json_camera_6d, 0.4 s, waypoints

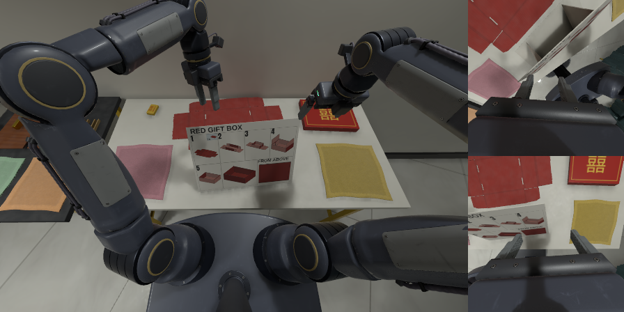R 252 -123 531, -2 26 97, 100 -6 4, 100. L -77 -164 564, 12 68 72, 75 41 -51, 50. Base. Head 0 60. Camera 775, 0 -50 -87
{"right": {"position": [0.252, -0.123, 0.531], "rotation": [-0.071, -0.965, 0.254, 0.997, -0.064, 0.039], "gripper": 0.100}, "left": {"position": [-0.077, -0.164, 0.564], "rotation": [0.646, -0.603, 0.467, 0.754, 0.410, -0.513], "gripper": 0.050}, "base": [0.000, 0.000, 0.000], "head": [0.000, 1.045]}

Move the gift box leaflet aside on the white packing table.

{"right": {"position": [0.282, -0.124, 0.536], "rotation": [-0.093, -0.986, 0.141, 0.995, -0.087, 0.052], "gripper": 0.100}, "left": {"position": [-0.023, -0.173, 0.597], "rotation": [0.892, -0.348, 0.287, 0.437, 0.506, -0.744], "gripper": 0.050}, "base": [0.000, 0.000, 0.000], "head": [0.000, 1.044]}
